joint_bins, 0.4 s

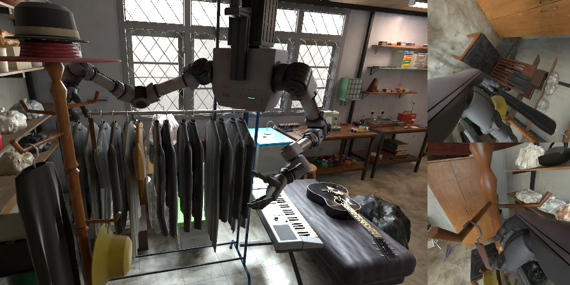R joints 37 55 82 97 -90 8, 535 -451 1464, -15 66 -74, 97 22 0, 31, tips 15 24 124, 23 70 126, 5 70 125, -11 40 66, -27 38 60. L joints -49 14 137 52 -29 100, 296 185 1243, 64 -76 15, -46 -21 86, 96, tips 15 12 123, 26 -105 124, 5 -106 125, -16 -106 122, -40 -102 103. Torso joints 805. Base. Camera 1069 479 1702, -81 -49 -33, -53 85 3

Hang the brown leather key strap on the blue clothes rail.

107 132 158 133 148 144 82 128 128 128 128 128 128 128 128 128 128 128 128 128 128 128 128 128 128 128 128 128 255 128 128 128 128 128 128 128 128 128 128 128 128 128 128 128 128 128 128 128
